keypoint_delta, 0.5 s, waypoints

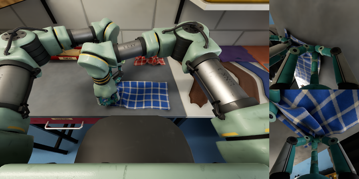R -117 413 253, 0 100 0, 34 0 -94, 0, tips 0 -11 143, 5 4 141, -6 5 142. L -115 400 367, -2 93 -37, -50 31 81, 1, tips 0 11 144, 7 -2 141, -8 -2 142. Base. Head 0 52. Camera 1207, 0 79 62, 100 0 0

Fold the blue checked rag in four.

R506470494497499524505501492t500520487i478486481m523486480 L506479492493506522507499497t500480486i476512482m524512480 B500500500 E501497
